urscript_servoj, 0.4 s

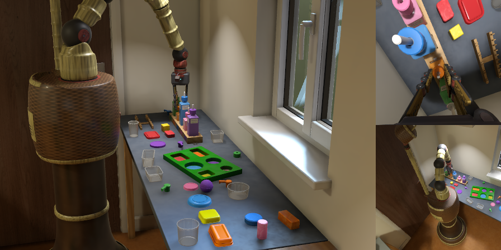R joints -23 39 35 79 0 26 -40, 586 232 887, 0 0 -100, -89 46 0, 31. Torso joints 394. Camera -248 -2188 1633, 32 89 -32, 94 -34 0
servoj([-0.3947, 0.6878, 0.6092, 1.3732, 0.0017, 0.4600, -0.6954])
rq_move(195)
set_torso([0.394])

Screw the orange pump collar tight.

servoj([-0.3952, 0.6850, 0.6150, 1.3737, -0.0055, 0.4578, 0.2538])
rq_move(209)
